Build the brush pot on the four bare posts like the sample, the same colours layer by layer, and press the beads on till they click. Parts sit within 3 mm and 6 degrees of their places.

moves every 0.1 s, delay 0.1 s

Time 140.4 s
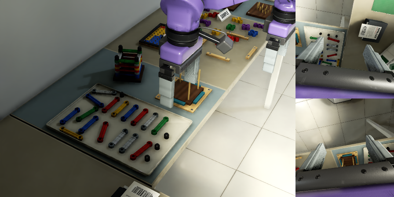C538 R587646480500600500445500417094e653558520 L517629422500600500445500417094e599554420

hold
B502500496
B507500485
B515500469
R499501503 B522499454
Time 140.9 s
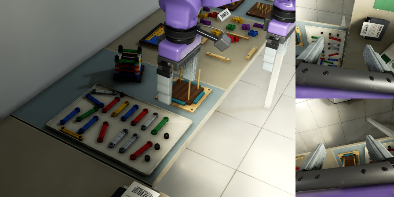C538 R588646481500600500444500417094e654558520 L516629425500600500443500418094e597554421

L498501505 B528499442
L499501505 B532498434
R501500502 B534498429
B534498428
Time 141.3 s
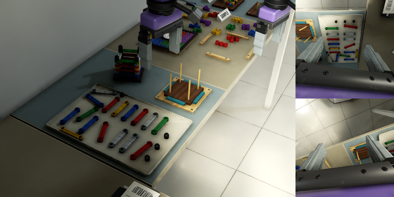C538 R588646504500600500429500430094e659558528 L507629462500600500429500430094e588554439

B533498430
L501499500 B531498435
B527498444
B522499457
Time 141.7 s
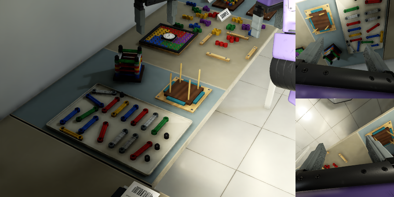C538 R593646527500600500416500446094e669558536 L505629503500600500416500446094e580554464

R500499498 L501499497 B515499471
L500499496 B507499486
R499499496 L499499495
hold
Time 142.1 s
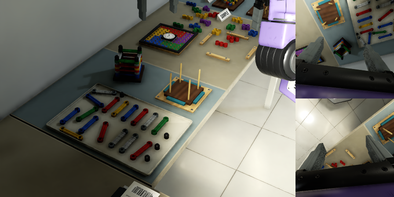C538 R596646535500600500412500452094e673558539 L507629518500600500412500452094e578554476

hold
hold
hold
hold
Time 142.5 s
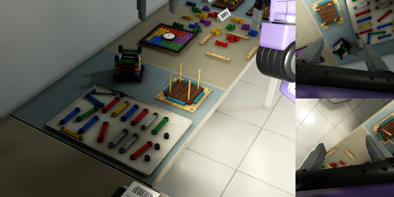C538 R596646534500600500412500452094e673558538 L507629516500600500412500452094e578554476

hold
L496505495500505500500 B500500500
L491514491500513500460
L479530482500528500460
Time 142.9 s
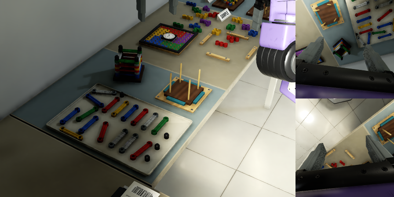C538 R596646534500600500412500452094e673558539 L506630516500600500411500455094e577554476

L469544473500542500460
L461555465500553500500
L458560462500556501500e444507486
L462562465500552501500e444512488
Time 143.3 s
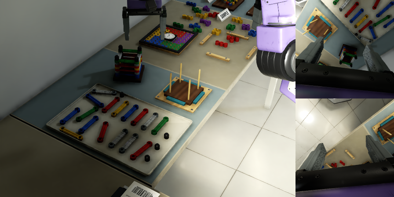C538 R596646534500600500412500452094e673558539 L495645506501600500400501505093e565554472

L468562471500544501460e448517491
L480561482500529501471
L490561491500515501500
L497561497
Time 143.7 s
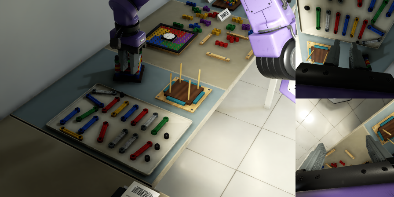C538 R596646534500600500412500452094e673558539 L485665497501600500413501550025e546559469

L499561499
L500560500
L500556500
L500543500
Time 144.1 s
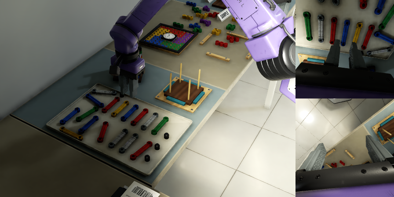C538 R596646534500600500412500452094e673558539 L485689496501600500416501554025e535569473

L500528500e490517509
L501514500
hold
hold
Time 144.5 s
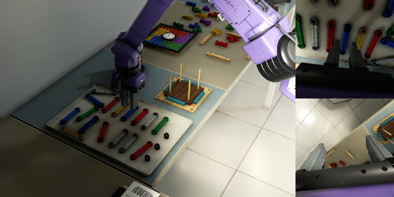C538 R596646534500600500412500452094e673558539 L485699496500600500415500553025e530576476

hold
hold
L500505500
L500511501
L500516501
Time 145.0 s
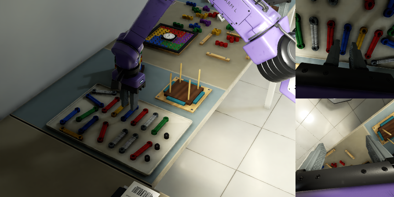C538 R596646534500600500412500452094e673558539 L485700496500600500415500553025e530577477

L499518501
L500515500
L500510500
hold
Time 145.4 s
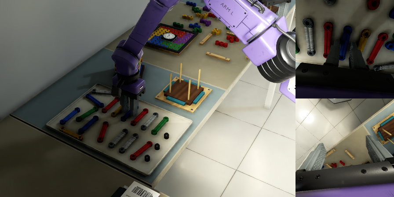C538 R596646534500600500412500452094e673558539 L484706497500600500415500553025e527581478

L500501500500500500486
L500500500
hold
hold
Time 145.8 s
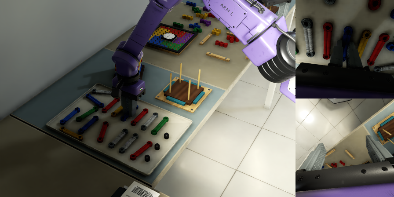C538 R596646534500600500412500452094e673558539 L484707497500600500415500553015e527582478

hold
L500496500500500500495
L501489500
L502475501
L506461504
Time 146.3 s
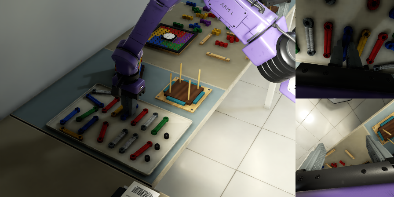C538 R596646534500600500412500452094e673558539 L484705497500600500415500553014e527581478

L518451514
L532448525500500500500
L544453536e549468510
L551463542e550476514
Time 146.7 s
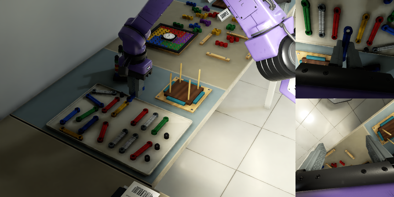C538 R596646534500600500412500452094e673558539 L490690501500600500415500553014e537570477

L555478544
L556490545
L554498543
L550500540
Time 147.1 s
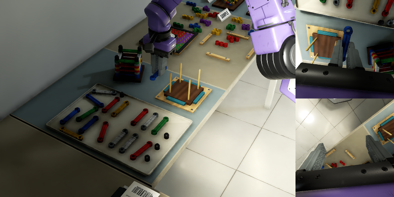C538 R596646534500600500412500452094e673558539 L511680518499600500415500553014e554563482

L538501531
L525501520
L512500510
L504500503
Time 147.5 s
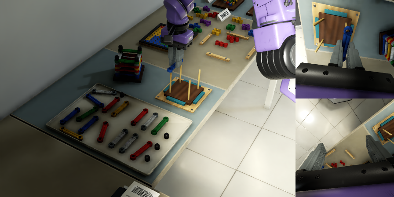C538 R596646534500600500412500452094e673558538 L523680528500600500415500553014e562564487

hold
hold
hold
L501502501
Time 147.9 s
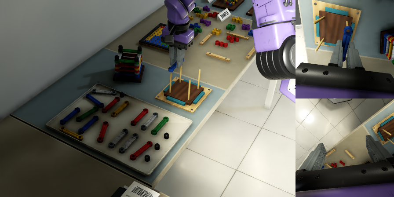C538 R596646534500600500412500452094e673558539 L524680529500600500415500553014e563564487

L501505501e503503505
L500508501
L500512501
L500518500
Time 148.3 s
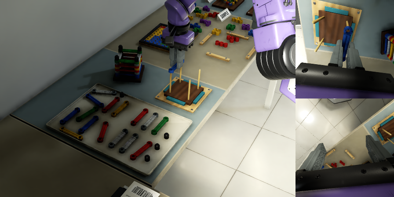C538 R596646534500600500412500452094e673558539 L524682529500600500415500553014e563565488

L500524500
L500532500
L500537500
L500537500
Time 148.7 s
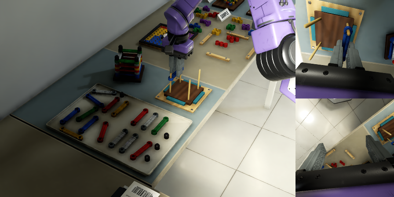C538 R596646534500600500412500452094e673558539 L524690529500600500415500553014e560569492

L500533500
L500523500
L500514500500501501510
hold
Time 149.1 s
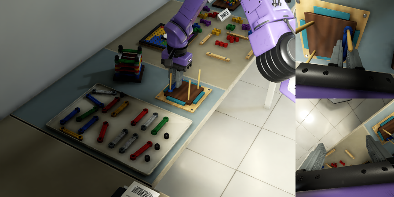C538 R596646534500600500412500452094e673558539 L524702529500600500415500553014e555576497

hold
hold
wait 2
L500494500
L500486500
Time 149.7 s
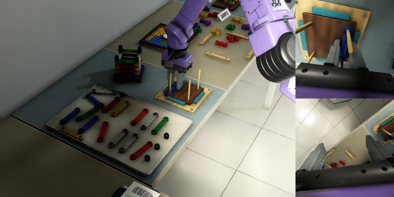C538 R596646534500600500412500452094e673558539 L524703529500600500416500554024e555577497

L500470500
L500456499e516473482
L498449498e518471478
L494451495e514474478
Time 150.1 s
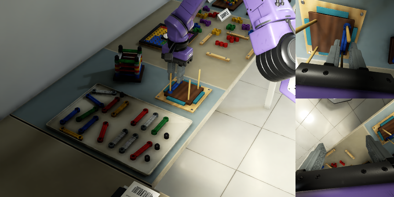C538 R596646534500600500412500452094e673558539 L524694529499600500416500554024e558571494

L480466486e499482480
L463481476500499499500e483490482
L447493466e469498483
L438498461
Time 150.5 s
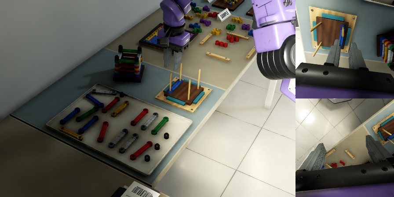C538 R596646534500600500412500452094e673558539 L518680525500600500416500554024e559564486

L435500457
L435501456
L435501456
L435503457e462515480
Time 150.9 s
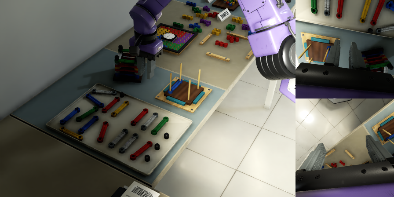C538 R596646534500600500412500452094e673558539 L495680510501600500416500554024e545565479

L434512457e460523482
L434524457e456533484
L435538458
L439547460
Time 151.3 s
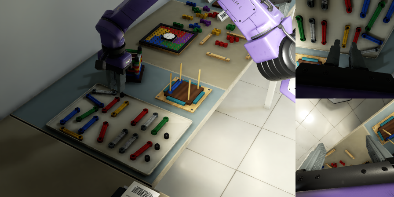C538 R596646534500600500412500452094e673558539 L472684495501600500416501554024e530573471

L453542469
L469529479
L485513491
L495504498
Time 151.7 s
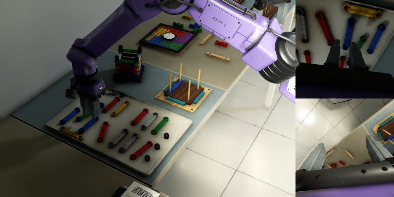C538 R596646534500600500412500452094e673558539 L454698483501600500416501554024e516589466

L499500501
hold
hold
hold
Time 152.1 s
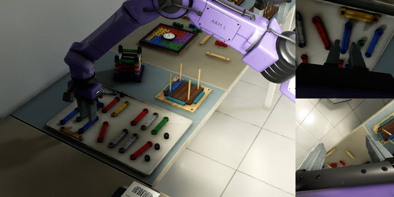C538 R596646534500600500412500452094e673558539 L453699482500600500416500554024e515591465

hold
L501499501
hold
hold
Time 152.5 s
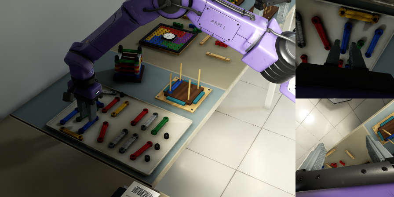C538 R596646534500600500412500452094e673558539 L453699482500600500416500554024e515591465

hold
L499506500
L499512500
L499517499
L499519500
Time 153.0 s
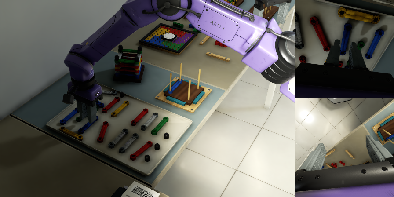C538 R596646534500600500412500452094e673558539 L453701482500600500416500554024e515592466

L499515500
L500510500
L501505500
L501502500500500500487
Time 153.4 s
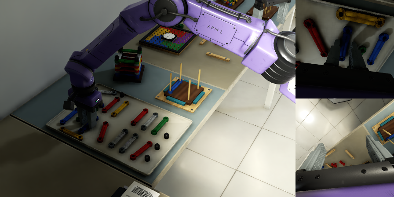C538 R596646534500600500412500452094e673558539 L452707482500600500416500554024e513596466

hold
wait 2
L500499500500500500495
L500495500
L500488500
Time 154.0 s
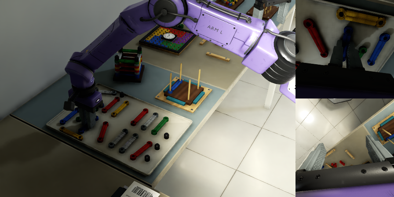C538 R596646534500600500412500452094e673558539 L452707482500600500415500553014e513597466

L503473501
L509459504
L525448511e526453505
L543446518
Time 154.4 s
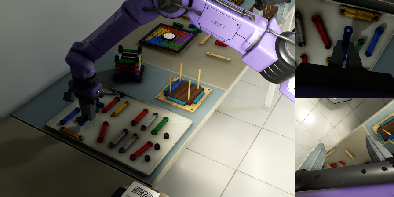C538 R596646534500600500412500452094e673558539 L454697483500600501416500553014e515590465

L557453524
L565465527
L568480528
L569492528
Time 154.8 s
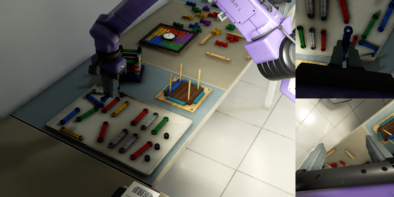C538 R596646534500600500412500452094e673558539 L474681492499600500415499553014e530571469

L569498528e542479518
L570500529
L570500530
L570501530
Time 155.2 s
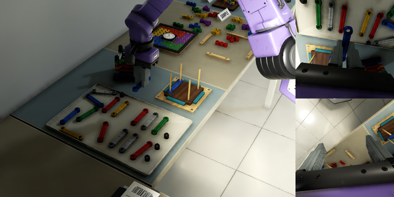C538 R596646534500600500412500452094e673558539 L495680501500600500415500553014e545563474

L570501529
L570501529
L568501528e543495511
L563501526e541497510
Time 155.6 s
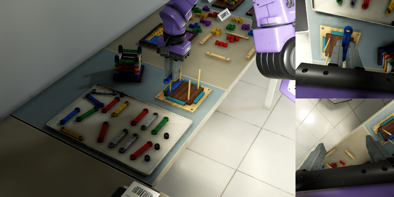C538 R596646534500600500412500452094e673558539 L522680513499600500415500553014e560559479

L549501520
L533501513
L516501507
hold
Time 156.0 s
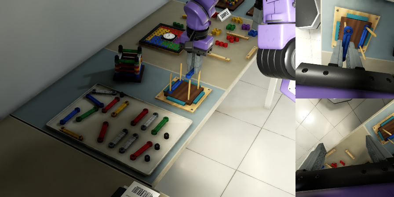C538 R596646534500600500412500452094e673558539 L538680519500600500415500553014e572558482

hold
L501500500
hold
L501500500
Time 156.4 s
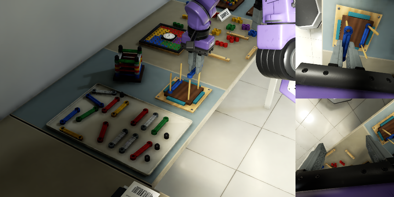C538 R596646534500600500412500452094e673558539 L539680520500600500415500553014e572558482

L501502500
L502505500
L502508500
L501512500
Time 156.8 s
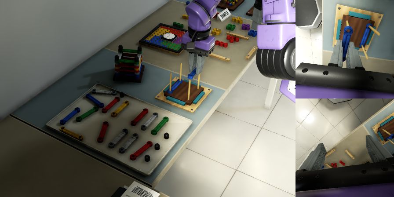C538 R596646534500600500412500452094e673558539 L539681520500600500415500553014e572558482

L500518500
L500524500
L500532500
L500537500
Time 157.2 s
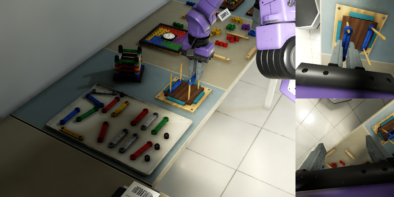C538 R596646534500600500412500452094e673558539 L539687520500600500415500553014e569561486

L500537500
L500533500
L500523500
L500513499500500501510
